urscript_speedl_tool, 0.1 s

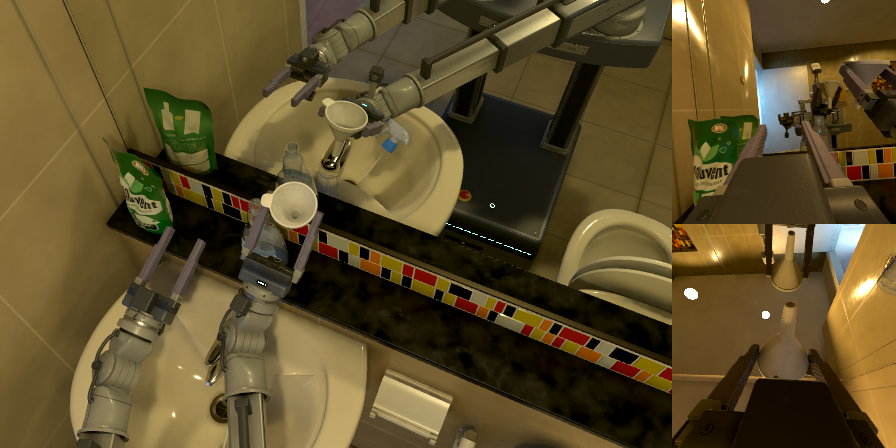R -71 873 576, 37 -67 64, -91 -12 39, 72. L -262 966 574, 40 -28 87, 91 0 -42, 50. Camera 2114, 0 85 53, 100 0 0

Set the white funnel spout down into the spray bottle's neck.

speedl(in_tool([0.010, 0.160, 0.006, -0.10, -0.03, -0.29]), a=5) # right
rq_move(37) # right
speedl(in_tool([-0.002, -0.174, -0.001, 0.00, 0.00, 0.00]), a=5) # left
rq_move(95) # left
